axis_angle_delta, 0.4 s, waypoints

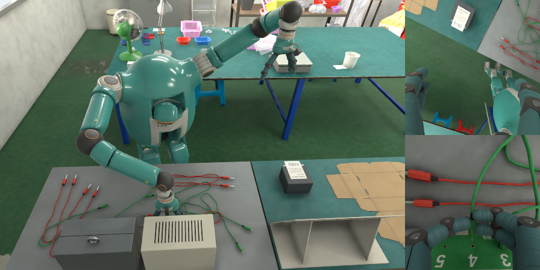R 548 -178 40, 9 -3 -100, 35 94 1, 3, tips 0 -11 129, 12 8 129, -12 10 131. L 397 382 522, 0 0 -100, 0 -100 0, 126, tips 0 75 145, 12 -74 147, -12 -74 147. Base. Camera 1158 -351 1052, -67 35 -65, 45 89 2

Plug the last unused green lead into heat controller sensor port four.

right position: 1.9 -0.7 -0.2; rotation: 0.53 0.83 -0.15 0.5; gripper: 0.0; thumb: 0.0 2.4 -2.0; index: 0.0 -1.9 -1.3; middle: 0.0 -2.3 -1.5
left position: 0.0 0.0 0.0
